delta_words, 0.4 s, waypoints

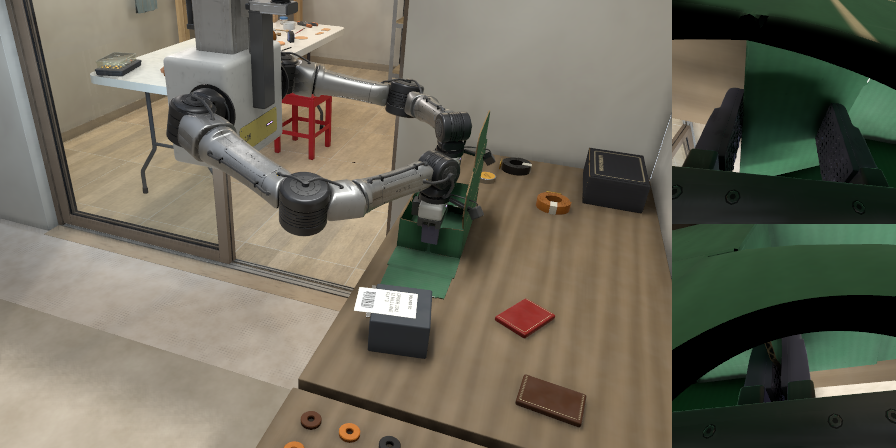R 243 693 1179, 1 100 0, -34 0 -94, 3. L 307 657 1376, 3 100 7, -33 8 -94, 57. Base. Camera 739, 1 49 87, 100 -3 0

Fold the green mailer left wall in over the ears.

R left 2 down 8 away 3 tipaway 0 close 3 L right 3 down 29 away 13 tipaway 13 tipright 5 close 15 B500500500
